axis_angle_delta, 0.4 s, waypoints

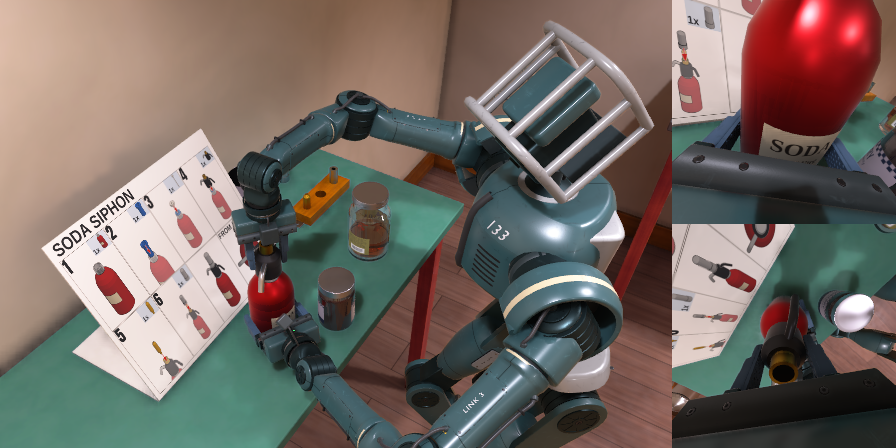R 525 -31 1049, 1 0 -100, -95 -30 -1, 52. L 531 -41 880, 45 -88 -17, -89 -46 0, 93. Base. Camera 425 846 1914, -3 -75 -66, -100 4 0

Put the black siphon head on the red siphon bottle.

right position: 0.0 0.0 -0.2; rotation: 0.00 0.00 -1.00 22.4; gripper: 4.1
left position: 0.0 0.0 0.0; rotation: 0.73 0.68 -0.08 0.2; gripper: 7.6
base: 0.0 0.0 0.0
